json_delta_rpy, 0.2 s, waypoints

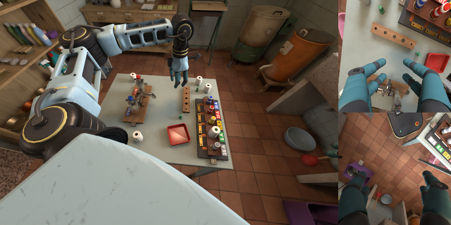R 388 -321 254, 0 0 -100, 38 93 0, 112, tips 19 -66 131, 19 66 131, -19 66 131, -19 -66 131. L 482 250 165, -1 -1 -100, -62 -78 1, 34, tips 18 25 131, 19 -25 131, -19 -26 131, -19 26 131. Base. Head 35 57. Camera 111 40 543, 44 31 -84, 57 -82 0

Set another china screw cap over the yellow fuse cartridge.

{"right": {"position": {"x": -0.2, "y": -0.1, "z": 0.1}}, "left": {"position": {"x": 11.5, "y": 64.2, "z": 4.3}, "rotation": {"roll": 0.5, "pitch": -0.3, "yaw": 19.3}, "thumb": {"thumb_x": 0.0, "thumb_y": -0.1, "thumb_z": 0.0}, "index": {"index_x": 0.0, "index_y": -0.1, "index_z": -0.1}, "middle": {"middle_x": 0.0, "middle_y": -0.3, "middle_z": 0.3}, "ring": {"ring_x": 0.0, "ring_y": 0.3, "ring_z": -0.1}}, "base": {"forward": -0.2, "left": 0.1, "turn_left": 0.0}}
